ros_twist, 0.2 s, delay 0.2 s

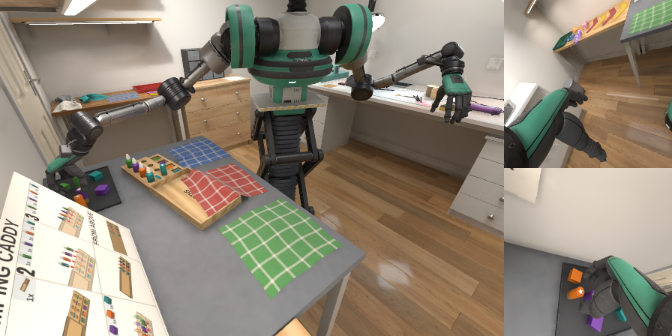R 272 -768 90, -1 0 -100, -1 -100 0, 39, tips 15 20 124, 24 74 125, 6 74 125, -10 40 66, -22 39 59. L 240 503 221, 0 0 -100, -94 34 0, 96, tips 15 12 123, 21 -106 124, 4 -106 125, -13 -107 122, -28 -104 102. Base. Camera 940 -320 512, -84 14 -52, 18 98 -2

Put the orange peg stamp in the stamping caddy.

right_twist: {linear: {x: -0.005, y: 0.000, z: -0.063}, angular: {x: 0.00, y: 0.00, z: 0.00}}
right_gripper: {position: 0.039}
right_thumb: {thumb_x: 0.000, thumb_y: 0.000, thumb_z: 0.000}
right_index: {index_x: 0.000, index_y: 0.000, index_z: 0.000}
right_middle: {middle_x: 0.000, middle_y: 0.000, middle_z: 0.000}
right_ring: {ring_x: 0.000, ring_y: 0.000, ring_z: 0.000}
right_little: {little_x: 0.000, little_y: 0.000, little_z: 0.000}
left_twist: {linear: {x: 0.000, y: 0.000, z: 0.000}, angular: {x: 0.00, y: 0.00, z: 0.00}}
left_gripper: {position: 0.096}
left_thumb: {thumb_x: 0.000, thumb_y: 0.000, thumb_z: 0.000}
left_index: {index_x: 0.000, index_y: 0.000, index_z: 0.000}
left_middle: {middle_x: 0.000, middle_y: 0.000, middle_z: 0.000}
left_ring: {ring_x: 0.000, ring_y: 0.000, ring_z: 0.000}
left_little: {little_x: 0.000, little_y: 0.000, little_z: 0.000}
cmd_vel: {linear: {x: 0.000, y: 0.000}, angular: {z: 0.00}}
